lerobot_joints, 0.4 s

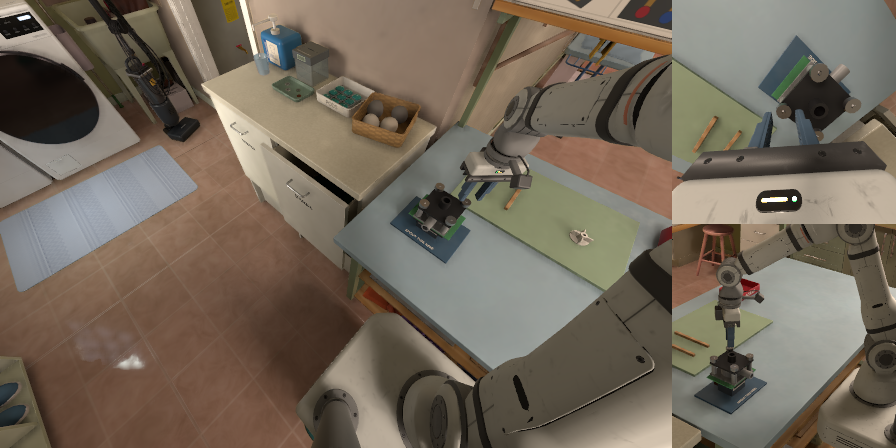R joints -27 16 108 0 56 162, 480 215 155, 0 0 -100, -71 71 0, 33. Torso joints 489. Base. Camera -26 198 626, 38 37 -85, 69 -72 0
{"j1.pos": -27.0, "j2.pos": 15.7, "j3.pos": 108.4, "j4.pos": 0.3, "j5.pos": 55.9, "j6.pos": 161.9, "grip.pos": 30, "t1.pos": 489.0, "forward.pos": 0.0, "left.pos": 0.0, "turn_left.pos": 0.0}

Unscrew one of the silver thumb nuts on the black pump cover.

{"j1.pos": -27.0, "j2.pos": 17.6, "j3.pos": 110.2, "j4.pos": 0.3, "j5.pos": 52.4, "j6.pos": 161.8, "grip.pos": 16, "t1.pos": 489.1, "forward.pos": 0.1, "left.pos": 0.0, "turn_left.pos": 0.0}
